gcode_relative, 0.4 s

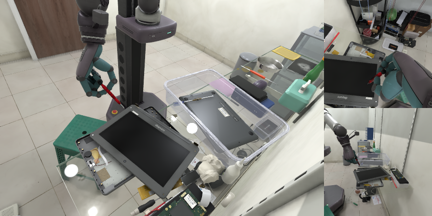R 504 -491 161, 44 35 -83, -4 -91 -41, 1, tips 18 34 107, 19 55 108, 7 45 63, -10 43 57, -22 42 51. Camera 878 -664 503, -48 53 -70, 65 75 12

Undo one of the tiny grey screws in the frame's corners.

G91 G1 X-5.0 Y-28.5 Z-5.0 A-9.4 B7.7 C-1.9 S0.0
